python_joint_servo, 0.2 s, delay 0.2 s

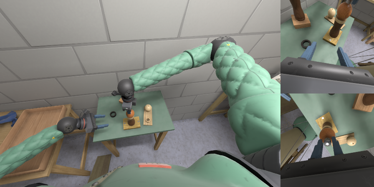R joints 87 30 -108 130 75 -77 -152, 495 4 211, 0 0 -100, 97 -26 0, 29. L joints -2 63 -34 134 -109 35 -31, 479 179 141, 28 -77 -57, -94 -34 0, 65. Torso joints 884. Head -9 49. Camera 138 -8 790, 64 -10 -76, -15 -99 0
right.servo_j([1.513, 0.517, -1.884, 2.268, 1.301, -1.344, -2.659])
right.gripper.move(0.029)
left.servo_j([-0.029, 1.108, -0.589, 2.334, -1.895, 0.604, -0.540])
left.gripper.move(0.065)
torso.move(0.884)
head.move(-0.153, 0.862)

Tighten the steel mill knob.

right.servo_j([1.511, 0.517, -1.883, 2.267, 1.302, -1.347, -2.642])
right.gripper.move(0.000)
